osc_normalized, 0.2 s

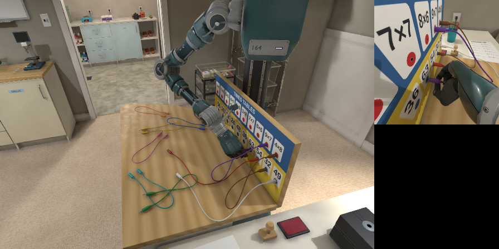R 225 -18 68, -27 52 -81, 89 46 -1, 0, tips 15 42 106, 19 50 108, 6 45 62, -10 43 56, -22 42 51. Base. Camera 963 -49 689, -80 -24 -55, -26 96 -4

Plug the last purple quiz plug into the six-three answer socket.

[-0.004, 0.013, 0.009, 0.000, 0.000, 0.000, 1.00, 0.000, 0.000, 0.000, 0.000, 0.000, 0.000, 0.000, 0.000, 0.000, 0.000, 0.000, 0.000, -0.003, 0.005, -0.008, 0.000, 0.000, 0.000]
